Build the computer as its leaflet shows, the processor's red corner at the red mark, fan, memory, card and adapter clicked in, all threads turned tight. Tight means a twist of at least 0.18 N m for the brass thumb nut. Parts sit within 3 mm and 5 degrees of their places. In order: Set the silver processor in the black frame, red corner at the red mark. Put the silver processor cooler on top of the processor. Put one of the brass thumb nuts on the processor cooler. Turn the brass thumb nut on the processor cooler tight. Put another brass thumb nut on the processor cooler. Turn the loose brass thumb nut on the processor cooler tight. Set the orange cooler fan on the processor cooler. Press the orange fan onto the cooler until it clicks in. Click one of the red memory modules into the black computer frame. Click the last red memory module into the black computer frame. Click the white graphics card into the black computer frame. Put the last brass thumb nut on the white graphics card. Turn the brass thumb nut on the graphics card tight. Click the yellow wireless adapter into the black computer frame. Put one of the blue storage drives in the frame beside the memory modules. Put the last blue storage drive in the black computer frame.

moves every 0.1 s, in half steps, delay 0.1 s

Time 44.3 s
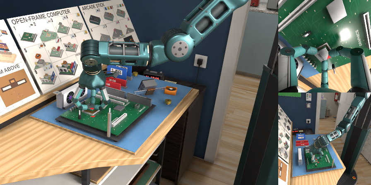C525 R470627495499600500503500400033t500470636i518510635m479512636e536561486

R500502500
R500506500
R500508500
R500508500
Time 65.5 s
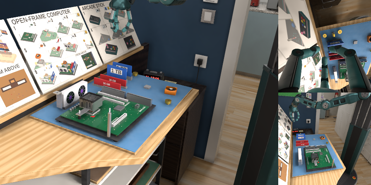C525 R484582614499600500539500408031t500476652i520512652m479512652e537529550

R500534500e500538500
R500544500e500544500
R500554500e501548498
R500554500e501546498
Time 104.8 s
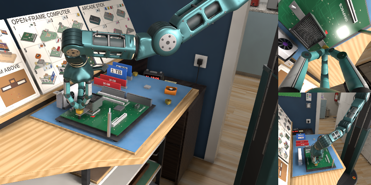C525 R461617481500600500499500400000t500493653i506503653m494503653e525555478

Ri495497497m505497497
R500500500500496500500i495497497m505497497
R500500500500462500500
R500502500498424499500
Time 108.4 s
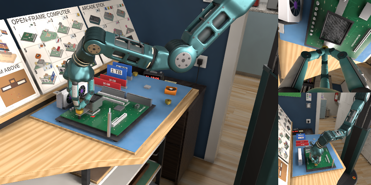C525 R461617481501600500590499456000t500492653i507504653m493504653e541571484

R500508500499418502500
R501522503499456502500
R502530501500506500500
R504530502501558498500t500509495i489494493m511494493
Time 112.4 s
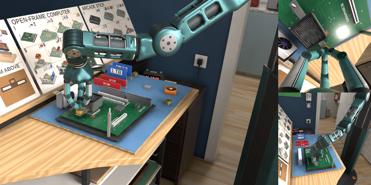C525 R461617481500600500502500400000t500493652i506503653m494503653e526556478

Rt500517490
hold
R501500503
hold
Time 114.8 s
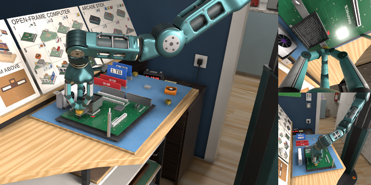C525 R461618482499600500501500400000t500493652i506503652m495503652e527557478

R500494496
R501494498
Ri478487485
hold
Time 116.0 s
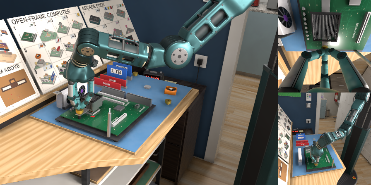C525 R462617481501600500572499431000t500493653i506504653m494504653e538568482

R499502502499392502500m505497497
R499502502499398502500m505497497
R502516501499436502500t500504498
R502530501500484500500
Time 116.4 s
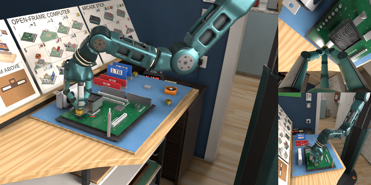C525 R461617481500600500600500491000t500492653i507504653m494504653e543572487

R502530501501542498500
R502530501500588496500t500509495i488493493m512493493
R503530499500610496500t500515491i481489487m519489487
R503530499500616496500t500517490i478488485m521488485
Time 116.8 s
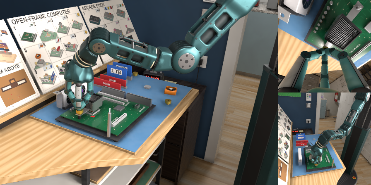C525 R461618481499600499583500445000t500493652i506504652m494503652e540569484

R501528498500616496500
R501528498502616496500t500515493i481489488m519489488
R501528498502610496500t500511495i486492492m514492492
R499528497502602496500t500507498i491495496m509495496
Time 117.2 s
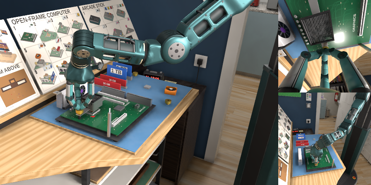C525 R461618481499600499526500403000t500494652i506503652m495503652e531562480

R499518497500574496500i491495496
R499500497i490494495m510494495
R501494498501510498500t500509496i488493494m511494494
Rt500510495i487493493m513493493
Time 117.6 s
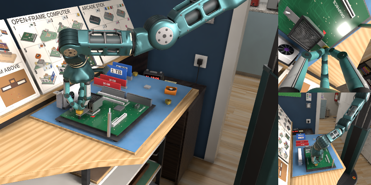C525 R461617481500600499485499401000t500493653i506504653m494504653e522551478

R504496500t500511495i486492492m514492492
Rt500512494i485491491m515491491
Rt500512493i484491490m516491490
Rt500513493i483490489m517490489
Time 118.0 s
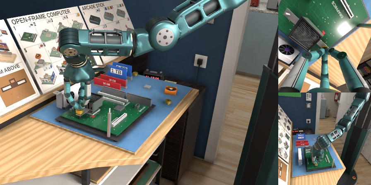C525 R462617481500600500484500401000t500493653i506504653m494503653e522551478

Rt500514492i482490488m518490488
R498500499500486500500t500515492i481489487m519489487
R500500500500444500500
R502500501500406500500t500508495i489494493m510494493
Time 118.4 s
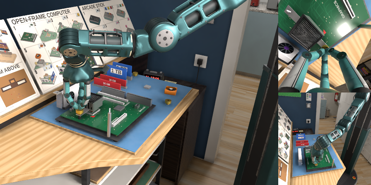C525 R461617481500600500492500400000t500493653i506503653m494503653e523552478

R504500502500390500500t500504498i495497497m505497497
R502500501500388500500t500503498
R502500501499388502500
R500500500499388502500
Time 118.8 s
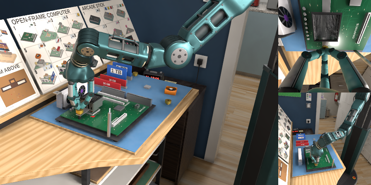C525 R461617481501600500566499425000t500492653i507504653m493504653e535566481

R502502501500388500500
R501506503499400502500m505497497
R499520502499442502500
R499530502500494500500
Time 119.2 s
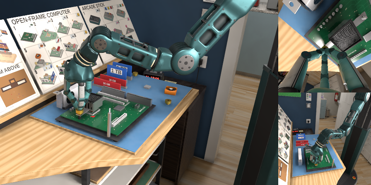C525 R461617481500600500600500491000t500492653i506504653m493504653e543572487

R502530501499552497500t500505497i494496496m506496496
R502530501500594496500t500511494i486492491m514492491
R501530498500614496500t500517490i479488485m521488485
R501530498500616496500t500517490i478487485m522487485
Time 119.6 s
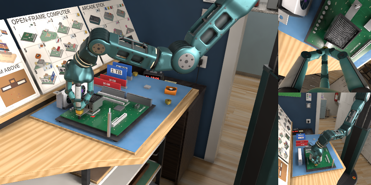C525 R461618481499600499586501450000t500493652i506504652m494504652e541571485

R501528498500616496500
R501528498500614496500t500517491
R502528496502608496500
R500528496502598496500
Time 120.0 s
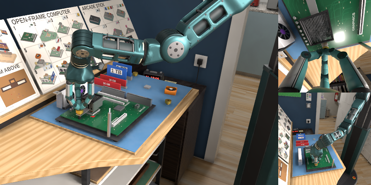C525 R461618482499600499522499403000t500493652i506503652m495503652e531561480

R500514496502566496500
R499498497499530497500
R499494497
hold
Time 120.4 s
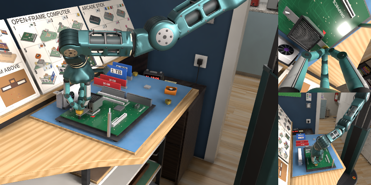C525 R461617481500600499484499401000t500493652i506503653m494503653e522552478

hold
hold
R502498501
hold
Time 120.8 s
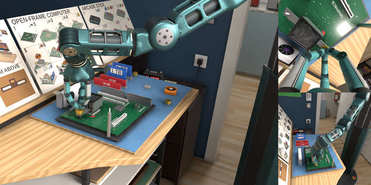C525 R462617481500600499484499401000t500493652i506503653m494503653e522551478

R498498499t500516491i480488486m520488486
R500484500502500501500t500505495i491495492m509495492
R505472512502500505500t500489499i507504498m492504498
R513466530502500513500t500482500i515509500m485509500
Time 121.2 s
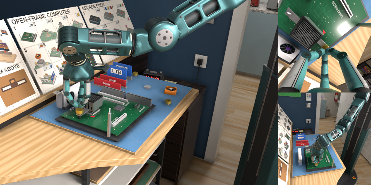C525 R461614481499600500484500401000t500492652i506504652m494504652e523552478

R520468554501500519500i515509501m485509501
R531476576502498522500
R538484594503498524500i505503501
R541492600504500525500m499501500
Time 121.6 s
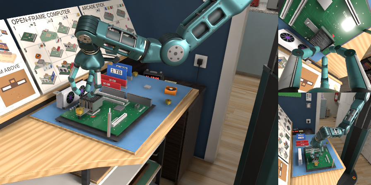C525 R466608494485599501485499401031t500476652i521512652m479512652e533564484

R541496600508500523500t500501500i499500500
R539498599510500519500
R537498598511500517500
R537498598512502516500
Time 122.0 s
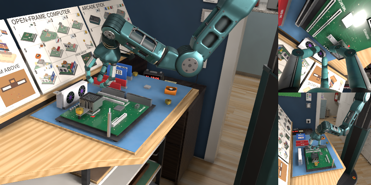C525 R475607518468595507485502401031t500476652i521512652m479512652e552578494

R537498598512502511500
R537496598512502507500
R536498597512500502500
R536500597512500500500
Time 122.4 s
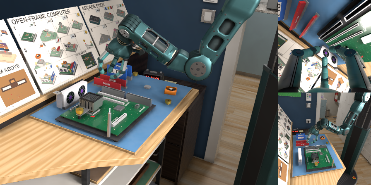C525 R482606536463592514484508402031t500476652i521512652m479512652e559581498

R536500597509502496500
R536500597508502490500
R535500599505502487500
R535502599501500485500
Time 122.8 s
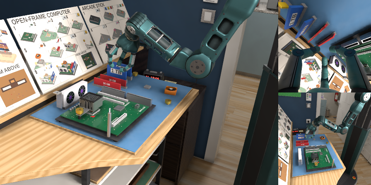C525 R490606557467593519484514402031t500476652i521512652m479512652e562581504

R535504599497500485500
R533504598494500483500
R535508599492500482500
R536514597490500481500
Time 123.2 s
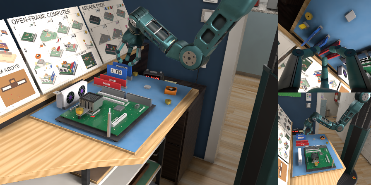C525 R497607578479597515486513402031t500476652i521512652m479512652e558578515

R535524594488500480500
R530534592486500481500
R526546578486500483500
R519552556490500485500
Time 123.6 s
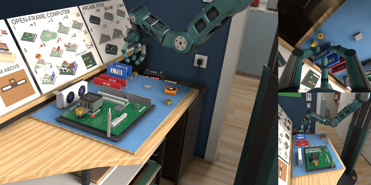C525 R505615600494600504488503401031t500476652i521512652m479512652e552566533

R511552534492500489500
R503540515497500494500
R500528504
R500516500500500500500
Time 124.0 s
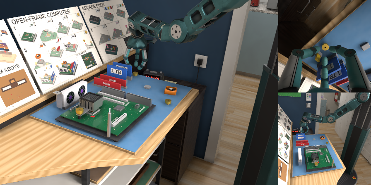C525 R507623605500600500488500401031t500476652i521512652m479512652e549561538

R501508498
hold
hold
hold
hold
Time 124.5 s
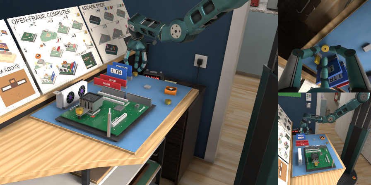C525 R507625605500600500488500401031t500476652i521512652m479512652e549561539

hold
hold
R501498498
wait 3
R503508499
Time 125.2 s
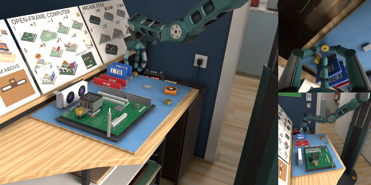C525 R507625604500600500488500401031t500476652i521512652m479512652e549561538

R503516499
R503522499
R501522498
R500520500
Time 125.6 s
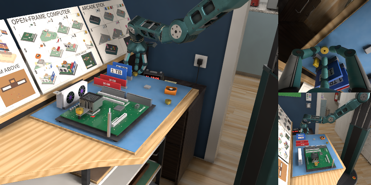C525 R508629604500600499488499401031t500476652i521512652m479512652e549561538

R500516500
hold
hold
hold
